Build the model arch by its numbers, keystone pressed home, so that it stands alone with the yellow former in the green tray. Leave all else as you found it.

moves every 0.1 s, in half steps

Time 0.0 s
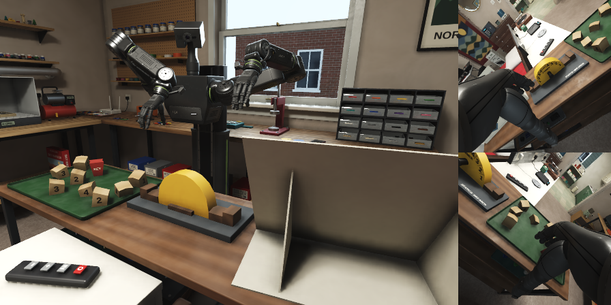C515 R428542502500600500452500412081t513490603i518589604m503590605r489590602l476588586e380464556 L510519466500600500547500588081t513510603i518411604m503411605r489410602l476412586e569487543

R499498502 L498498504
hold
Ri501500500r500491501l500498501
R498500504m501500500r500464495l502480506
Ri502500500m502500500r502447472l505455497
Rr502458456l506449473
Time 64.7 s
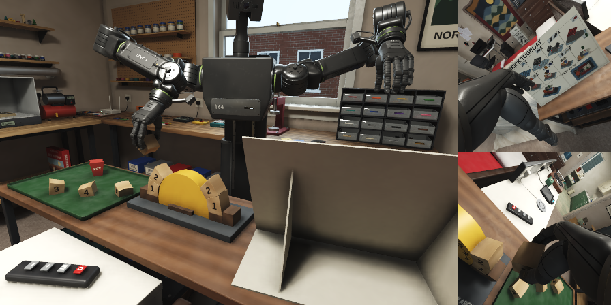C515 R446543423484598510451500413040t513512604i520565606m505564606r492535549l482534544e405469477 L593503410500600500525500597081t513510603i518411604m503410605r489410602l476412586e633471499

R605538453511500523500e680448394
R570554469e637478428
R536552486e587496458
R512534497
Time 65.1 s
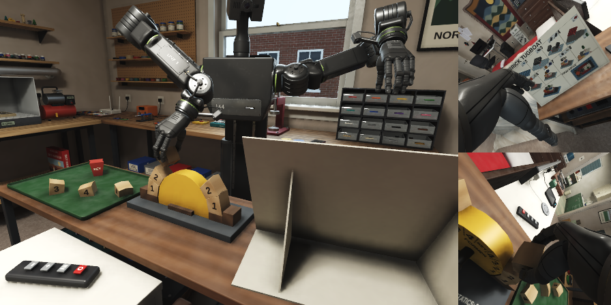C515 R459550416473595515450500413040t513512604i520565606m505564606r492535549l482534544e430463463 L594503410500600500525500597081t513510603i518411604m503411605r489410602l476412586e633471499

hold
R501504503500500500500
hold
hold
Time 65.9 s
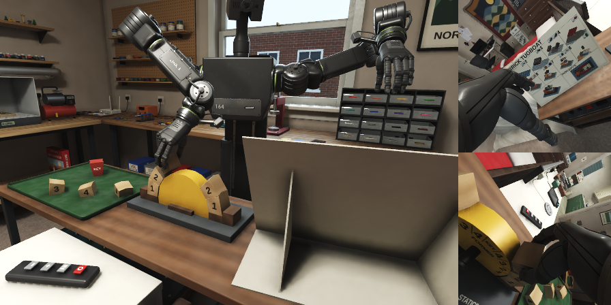C515 R460554416473595516452501413040t513512604i520565606m505564606r492535549l482534544e432464461 L593503410500600500525500597081t513510603i518411604m503411605r489410602l476412586e633471499

R495516502
R496512503
hold
hold
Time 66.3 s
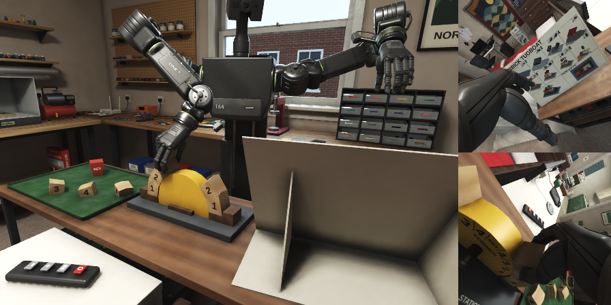C515 R459557416473595516452502412040t512512604i520565606m505564606r492535549l482534544e432466460 L594503410500600500525500597081t513510603i518411604m503410605r489410602l476412586e633471499

hold
Rt500504500i500498500m500497500
R499498502t501500500i500499500m500499500
Rt500499500i500501500m500501500
R499492502t500499500i500502500m500502500
R498476504t500498500i500503500m500503500
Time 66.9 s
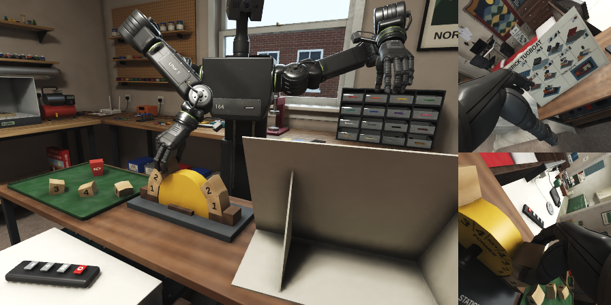C515 R459556416474595516452502412044t512510605i520566606m505566606r492535549l482534544e432466460 L593503410500600500525500597081t513510603i518411604m503411605r489410602l476412586e633471499

R494456504t500497500i500503500m500503500
R471444510499496497500t500492500i500508500m500509500r500500502l500500501
R443442517498488495500t500494500i500508500m500509500l500500502e439460557
R408462525497476492500r500498503l500500503e403474577
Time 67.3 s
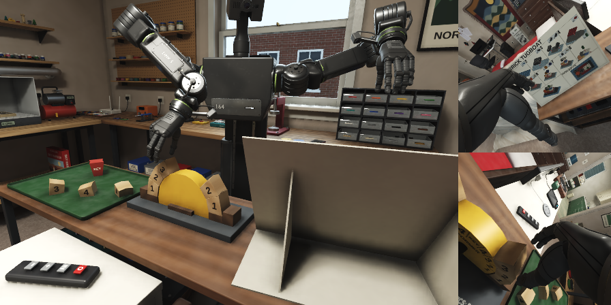C515 R454548417474596515455502411059t512503605i520575606m505575606r492535550l482534546e426461465 L594503410500600500525500597081t513510603i518411604m503410605r489410602l476412586e633471499

R387486532496466489500r500498503e360512597
R374506535495460487500r500499503e331560616
R371518538495456487500l500500501e327596639
R371524538495456487500r500501502l501499502e346618654
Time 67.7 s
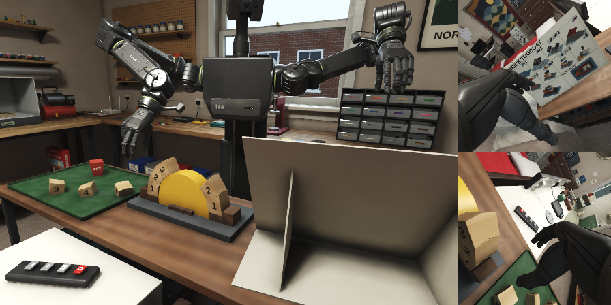C515 R434548422479598507477502403061t512503605i520576606m505576606r492533554l482534548e402467483 L593503410500600500525500597081t513510603i518411604m503411605r489410602l476412586e633471499

R371528538495456487500l501499502e373626667
R369528537496456485500e405622670
R367530536498456486500r500500501e437610658
R366532538498456486500e464590640
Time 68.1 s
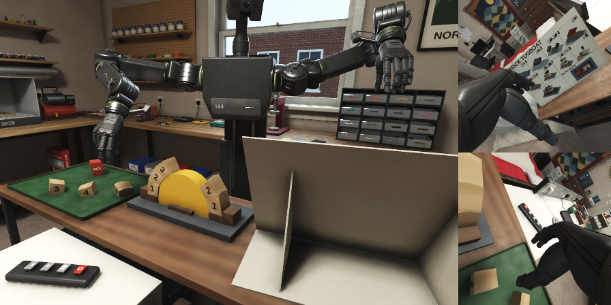C515 R414553428487599502502502400061t512503605i520576606m505576606r492534555l482533550e384486510 L593503411500600500525500597081t513510603i518411604m503411605r489410602l476412586e633471499

R367534536500456487500
R368534534500456487500
R369534532500456487500
R370534531500454487500
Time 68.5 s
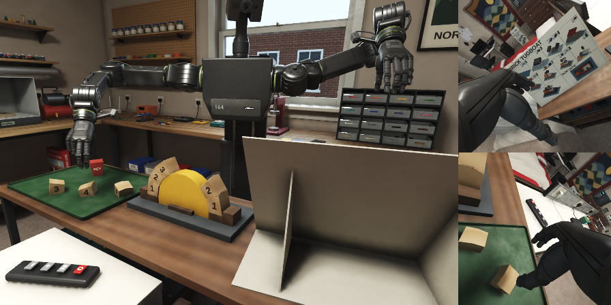C515 R392560433495600501527502404061t512503605i520576606m505576606r492534555l482533550e382495526 L593503410500600500525500597081t513510603i518411604m503411605r489410602l476412586e633472499

R370534531502454487500
R374538530502454486500
R380540529502456486500
R396542523501466489500
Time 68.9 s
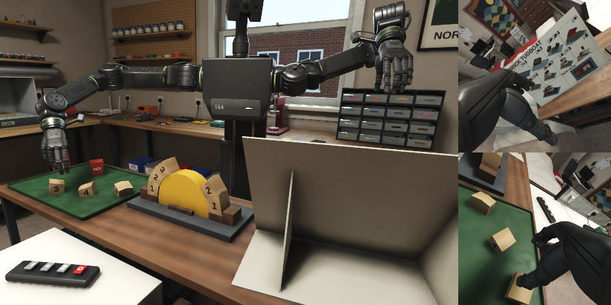C515 R372566439503600503550501413061t512503605i520576606m505576606r492534555l482533550e382498522 L593503410500600500525500597081t513510603i518411604m503411605r489410602l476412586e633472499

R416542517498476495500
R447532512
R473516509500494500500
R491504505
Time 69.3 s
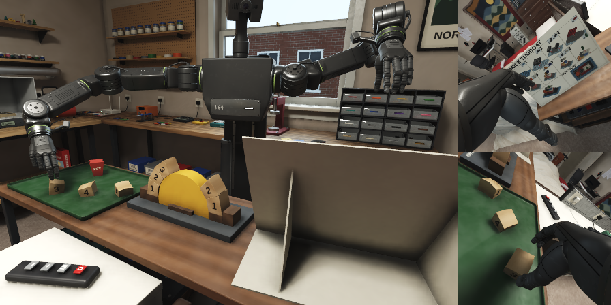C515 R363571440505600503557500418061t512503605i520576606m505576606r492534555l482533550e382501515 L593503410500600500525500597081t513510603i518411604m503410605r489410602l476412586e633472499

hold
hold
hold
R502520501499500502500t500501500m500500499
R503538499t501505500i500499500m500498499r500500499
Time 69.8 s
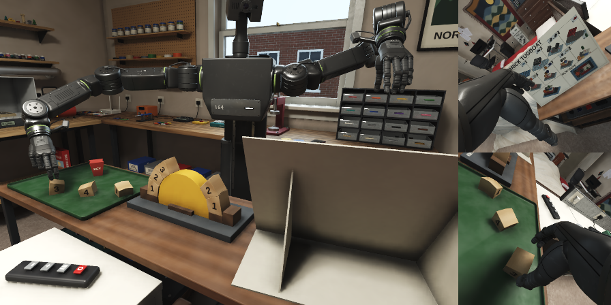C515 R363572440505600503557500418061t512503605i520576606m505576606r492534555l482533550e382501514 L593503410500600500525500597081t513510603i518411604m503411605r489410602l476412586e633472499

R503548499t500502500r499500500
R502546501499500502500t500502500
R501538503t500506500i500497500m500496500r500500499l500500499
R501528503t500499500i500501500m500500501r501500500l500500501
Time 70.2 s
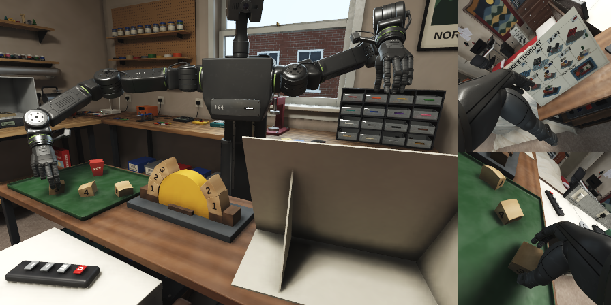C515 R363580440504600503557500418055t513507605i520574606m505574605r491534555l482533549e383505512 L593503410500600500525500597081t513510603i518411604m503411605r489410602l476412586e633472499

R502518501t500504500i500499500m500497500l500499500
Rt500498500i500499500m500499500r500500501l500500501
Rm500499500
R501498503m500501500
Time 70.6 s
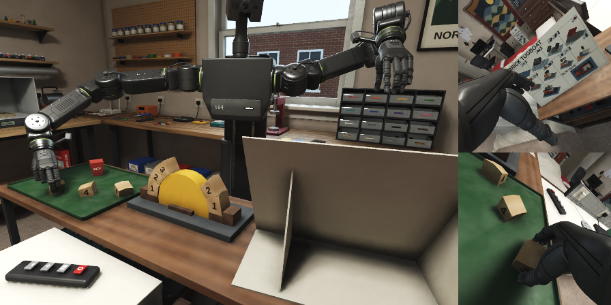C515 R363582440504600503557500418054t512507605i519573606m505573605r492534556l482533550e383506511 L593503410500600500525500597081t513510603i518411604m503410605r489410602l476412586e633472499

R501498503
hold
Rt500505500i500496500m500494500
Rt500511500i500490500m500488500
Rt500511500i500489500m500488500
Rt500511500i500489500m500488500
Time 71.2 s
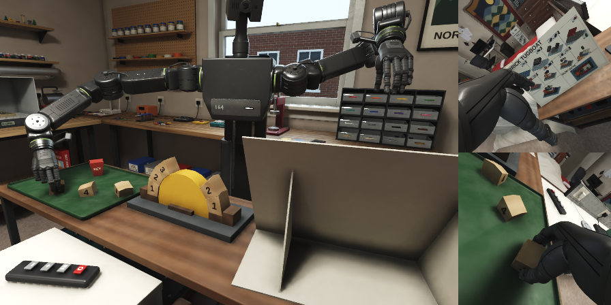C515 R363582440504600503557500418041t513512605i520565606m505565606r492534556l482533550e383506511 L593503410500600500525500597081t513510603i518411604m503411605r489410602l476412586e633472499

Rt500502499i500500499m500499499
Rt501507499i500499499m500498498r500500498l500500498
R501494503t501509498
R501486503t500509499i500497500m500496499r500500497l501500498
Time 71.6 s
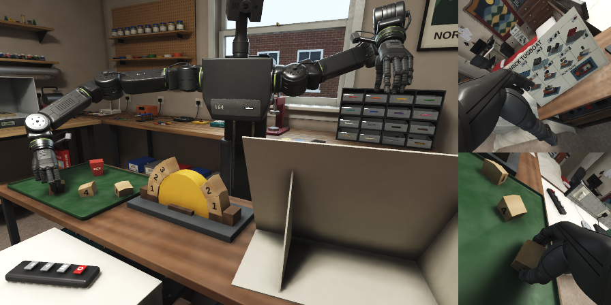C515 R363582440504600503557500418041t513512605i520565605m505565605r492534554l482533549e383506511 L593503410500600500525500597081t513510603i518411604m503410605r489410602l476412586e633472499

R507472499i500496500m500495499l501500498
R517460497r500500498
R540448490499494502500
R569440482496482505500r500500498l500500498
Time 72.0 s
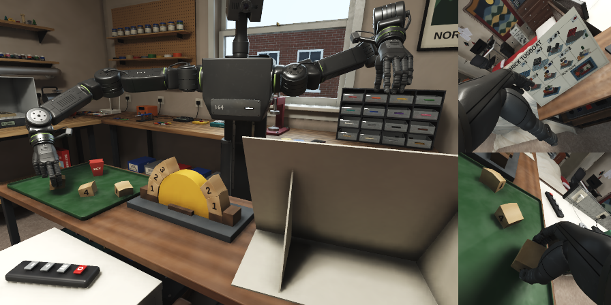C515 R366577439503600503557500418040t513512604i520565606m505565605r492533552l482533547e383503514 L593503410500600500525500597081t513510603i518411604m503411605r489410602l476412586e633472499

R589438476491470509500
R597442474490460511500
R596446475488454512500t501508499r500501498l500501498
R596450475486452511500
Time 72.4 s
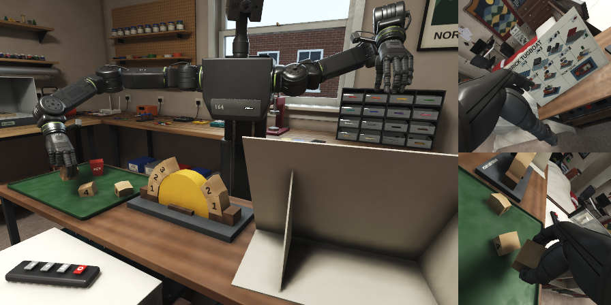C515 R380567435497600498572501431040t513512604i520565606m505565605r492534550l482534545e382500517 L593503410500600500525500597081t513510603i518411604m503410605r489410602l476412586e633472499

R595452477486452511500
R595454477484452510500
R595456477483452507500r499501499
R596456475483452507500
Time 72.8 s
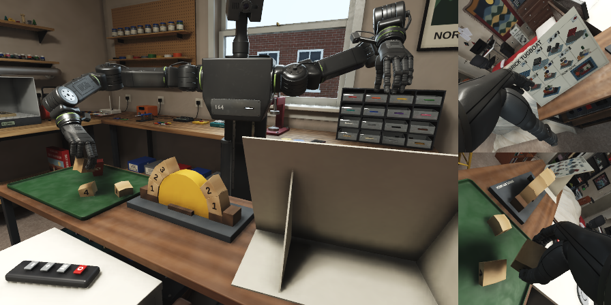C515 R395560430493599488588501453040t513512604i520565606m505565605r492535549l482534544e382498515 L593503410500600500525500597081t513510603i518411604m503410605r489410602l476412586e633472499

R596456475484452506500
R594456476482452505500
R594458476483452503500e509486458
R594458476481452502500e510484456
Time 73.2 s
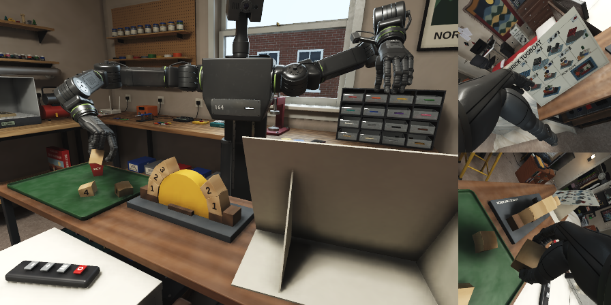C515 R411553425494597477598501478040t513512604i520565606m505565605r491535548l482534544e383497510 L593503410500600500525500597081t513510603i518411604m503411605r489410602l476412586e633472499

R594458476482452500500
R594458476480452499500
R594460476481452498500
R594462476481452498500
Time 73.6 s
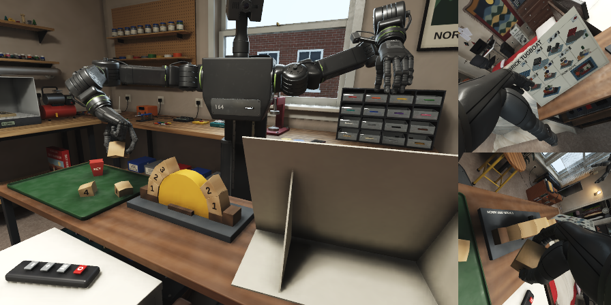C515 R426546420501594466600500505040t513512604i520565606m505565605r491535548l482534544e385495502 L593503410500600500525500597081t513510603i518411604m503411605r489410602l476412586e633472499

R594464476482452496500e523496438
R594466474482452496500e527494435
R594468474481452493500e531492435
R596470475482452491500e535498432 Le501504498
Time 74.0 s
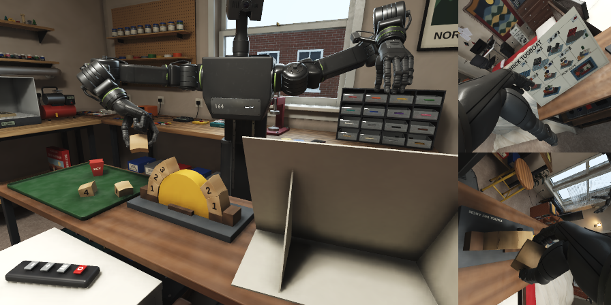C515 R442541416514590459595500532040t513512604i520565606m505565605r491535548l482534544e389494492 L593503410500600500525500597081t513510603i518411604m503411605r489410602l476412586e633471499

R595472473482452491500
R597474474483452490500
R595484473486454489500
R598490472486454489500e560512422
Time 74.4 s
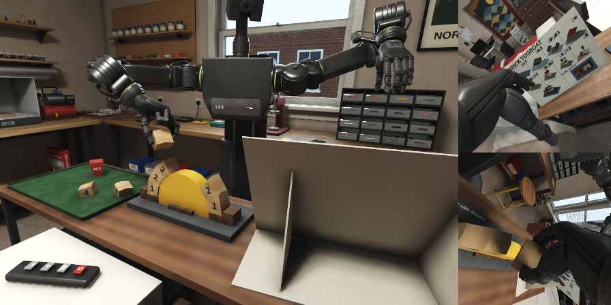C515 R459536411530585456582500557040t513512604i520565606m505565605r491535548l482534544e396495480 L593503410500600500525500597081t513510603i518411604m503411605r489410602l476412586e633472499

R596500471486452487500 Le499498497
R596512471485452486500
R589532472487454485500
R581560475487456485500
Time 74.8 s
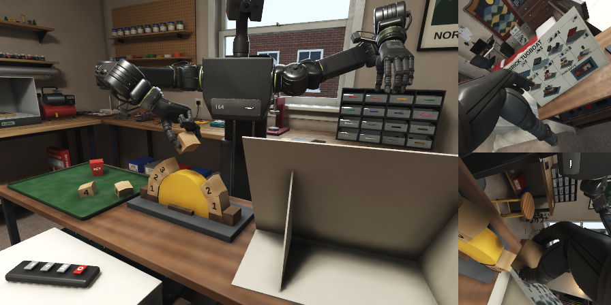C515 R475538405547579461564500577040t513512604i520565606m505565605r491535548l482534544e407498468 L594503410500600500525500597081t513510603i518411604m503410605r489410602l476412586e633471499

R562576481490464489500
R541580489493476492500
R520564496
hold
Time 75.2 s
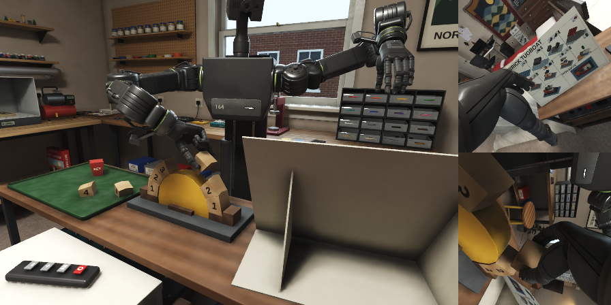C515 R484550402558574466550500586040t513512604i520565606m505565605r491535548l482534544e417508461 L594503410500600500525500597081t513510603i518411604m503411605r489410602l476412586e633471499

hold
R498504504500500500500
hold
R499500502
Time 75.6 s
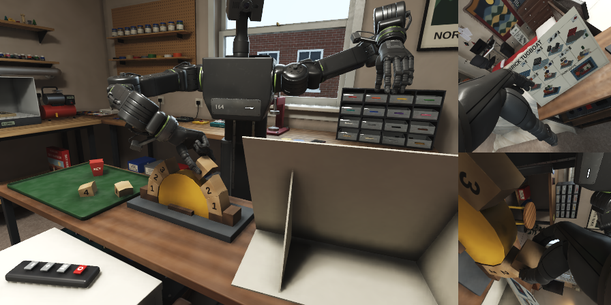C515 R484552402558574467550500587040t513512604i520565606m505565605r491535548l482534544e417509461 L593503410500600500525500597081t513510603i518411604m503410605r489410602l476412586e633471499

hold
hold
R499506502499498502500
R499516502499496502500
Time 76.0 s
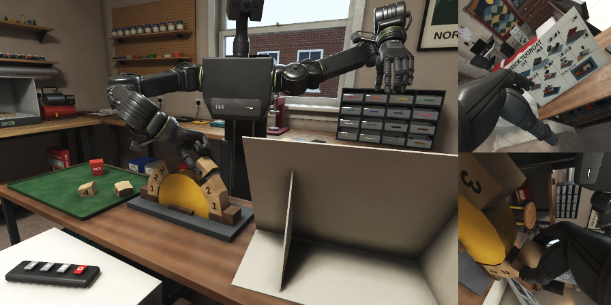C515 R484553402558575467550500587040t513512604i520565606m505565605r491535548l482534544e417509461 L593503410500600500525500597081t513510603i518411604m503411605r489410602l476412586e633471499

R499522502498496504500e509500495
R499522502
R499516502
R499512502
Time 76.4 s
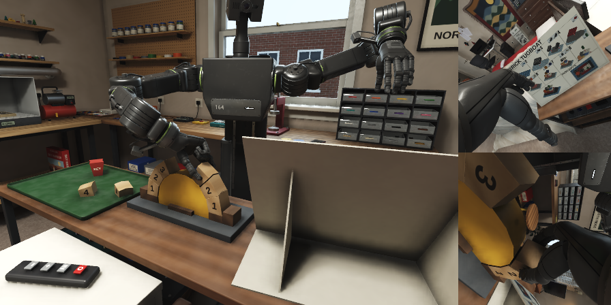C515 R484556402557575467548501588040t513512604i520565606m505565605r491535548l482534544e419509460 L594503410500600500525500597081t513510603i518411604m503411605r489410602l476412586e633472499

hold
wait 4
R499498502t500504500i500498500m500498500
Rt500500501i500499500m500499500
R499496502t500499500i500501500m500501500
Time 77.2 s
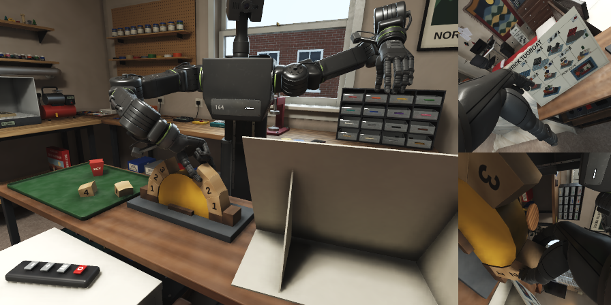C515 R484557402557575467548501588042t513511605i520565606m505565605r491535548l482534544e419510460 L593503410500600500525500597081t513510603i518411604m503411605r489410602l476412586e633472499

R499492502t500499500i500502500m500502500
R499474502t500498500i500503500m500503500
R496452503t500497500i500503500m500503500
R482428509500508500500t500492500i500508500m500508500r500500501l500499502
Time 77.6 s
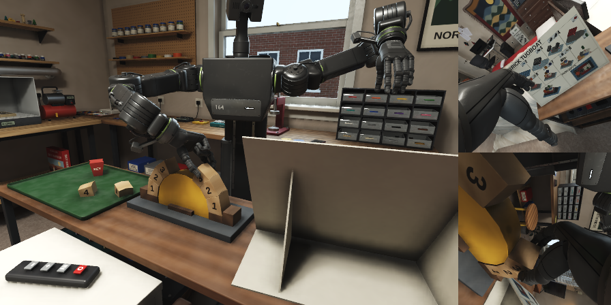C515 R484552402557575467549501587048t513508605i520569606m506569605r491535548l482534544e418508460 L594503410500600500525500597081t513510603i518411604m503411605r489410602l476412586e633472499

R465416517500518500500i500508500m500508500r500500503l500499503e451458528
R450430525500530500500r500499503e431462547
R440454529502540501500r501498503e422468560
R434478530502546501500r501498503l500500501
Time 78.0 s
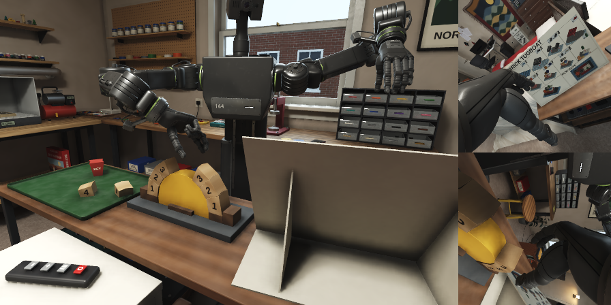C515 R476542405550576458563502578061t513502605i520576606m506576605r492533552l482533547e408502467 L593503410500600500525500597081t513510603i518411604m503410605r489410602l476412586e633471499

R434490530504548502500l500500501
R434496530504550502500r500501503l501500503
R434502530502550501500
R434506530502550501500e443484577
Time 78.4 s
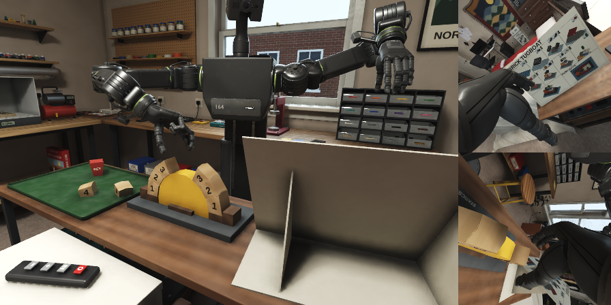C515 R465542409535577447582502557061t513502605i520576606m506576605r492534555l482533550e396500480 L593503410500600500525500597081t513510603i518411604m503410605r489410602l476412586e633471499

R434508530502548501500
R435510529503548499500
R435512529504548500500
R436512527504548500500
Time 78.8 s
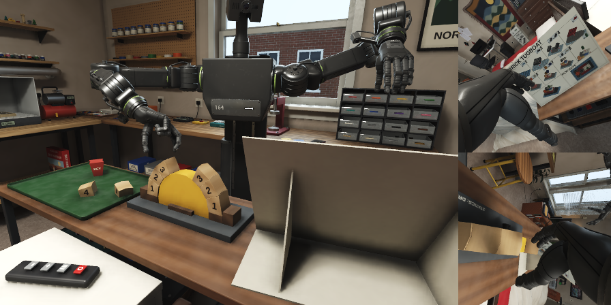C515 R454544414519578440595501532061t513502605i520576606m506576605r492534555l482533550e389498492 L593503410500600500525500597081t513510603i518411604m503411605r489410602l476412586e633472499

R438514528504548502500
R438514528502550501500
R438514528502550501500
R437516525503550499500e483486563
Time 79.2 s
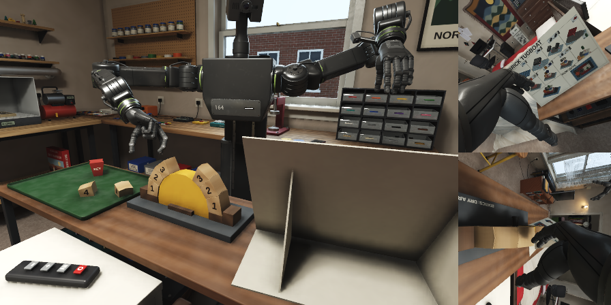C515 R443546418501579439600501504061t513502605i520576606m506576605r492534555l482533550e385497504 L593503410500600500525500597081t513510603i518411604m503410605r489410602l476412586e633472499

R437518525503548499500
R437518525503548499500
R439518526503550499500
R439518526503550499500
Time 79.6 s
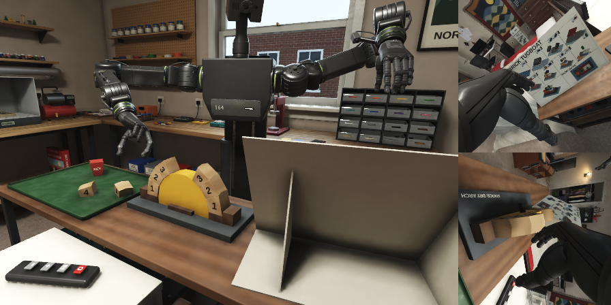C515 R432549422485580442597501476061t513502605i520576606m506576605r492534555l482533550e383496513 L593503410500600500525500597081t513510603i518411604m503410605r489410602l476412586e633472499

R439520526503550499500
R438520523503550499500
R438520523503550499500
R438520523503550499500
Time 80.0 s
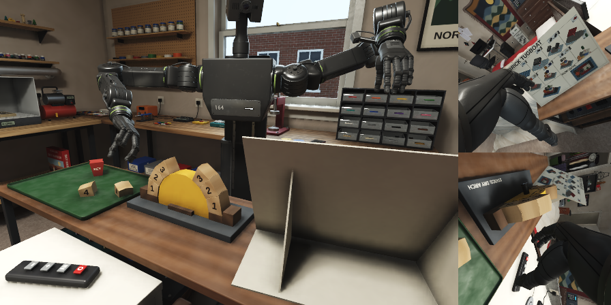C515 R421553426470581449587501450061t513502605i520576606m506576605r492534555l482533550e382497521 L593503410500600500525500597081t513510603i518411604m503410605r489410602l476412586e633472499

R438522523503550499500
R438522523501550498500
R438524523501550498500
R439526521501550498500
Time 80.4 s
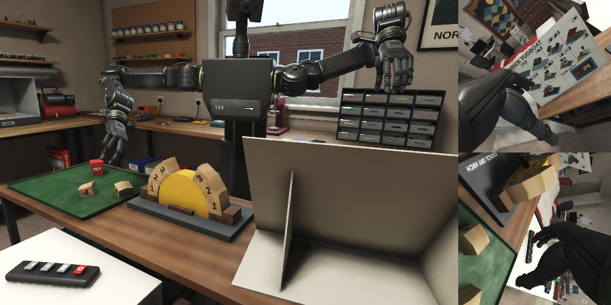C515 R411557430459582460570501428061t513502605i520576606m506576605r492534555l482533550e382500527 L593503410500600500525500597081t513510603i518411604m503410605r489410602l476412586e633472499

R439526521501550498500
R439528520501550498500
R439530520501550498500
R441534521502550496500
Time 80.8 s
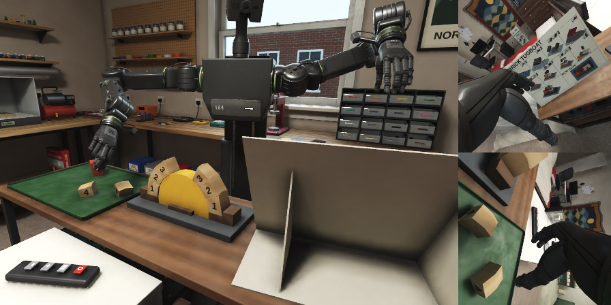C515 R400562433450583474547500412061t513502605i520576606m506576605r492534555l482533550e382501529 L593503410500600500525500597081t513510603i518411604m503410605r489410602l476412586e633472499

R441540521501550498500
R446552520501542498500
R454560518500532500500
R470546512e499502488
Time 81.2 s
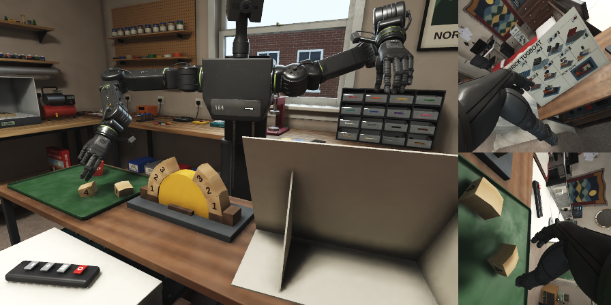C515 R392571437447584486526500403061t513502605i520576606m506576605r492534555l482533550e382502528 L593503410500600500525500597081t513510603i518411604m503411605r489410602l476412586e633472499

R485526508500508500500
hold
hold
hold
hold
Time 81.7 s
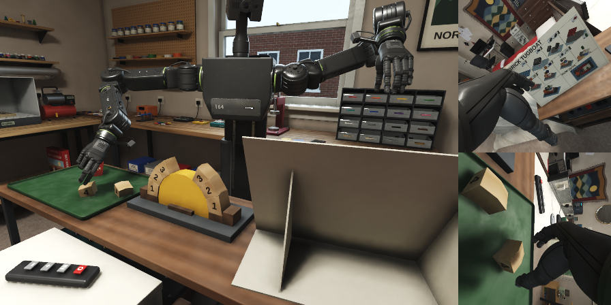C515 R391573437447584487524501403061t513502605i520576606m506576605r492534555l482533550e382502527 L593503410500600500525500597081t513510603i518411604m503411605r489410602l476412586e633471499

R500518500t500504500i500497500m500497500
R500536500498502499500
R502546501t500501500i500501500m500499500
R502544501t500504500i500499500m500497500r500500499
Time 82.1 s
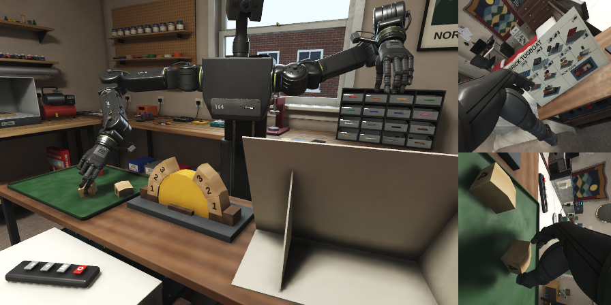C515 R391578437447584488523500403057t513505605i520575606m505574605r492534555l482533550e382504525 L593503410500600500525500597081t513510603i518411604m503410605r489410602l476412586e633471499

R501536503t499501500m500499500r499500500
R501528503t500502500i500499500m500498500
R501516503t500507500i499497500m500497500r500500498l500500498
Rt500500499i500501500m500499500r501500500l500499500
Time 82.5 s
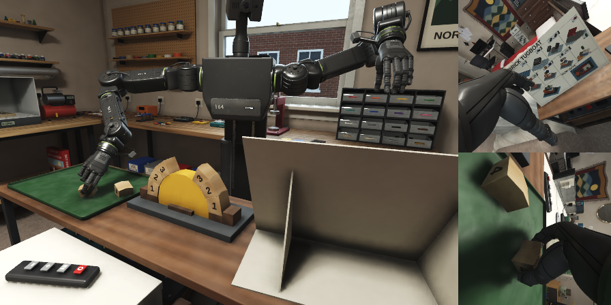C515 R391583437447584487523500403049t513510605i520572606m505570605r492534554l482533549e382505523 L593503410500600500525500597081t513510603i518411604m503410605r489410602l476412586e633471499

Rt500498500i500500499m500502500r500500501
Rl500500501
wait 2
Rt500505500i500493501m500494500
Rt500511500i500488501m500488500
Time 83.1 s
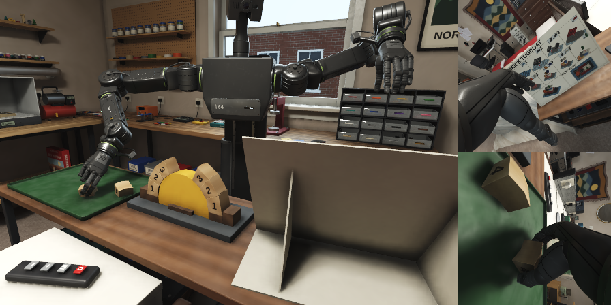C515 R391583437447584487523500403052t513507605i520571605m505572605r491534556l482533550e382505523 L593503410500600500525500597081t513510603i518411604m503410605r489410602l476412586e633471499

Rt500511500i500487501m500488500
Rt500506500i500488500m500487500
Rt500504499i500499499m500500499r500500499
Rt501508498i499499498m500500498r500500497l500500498
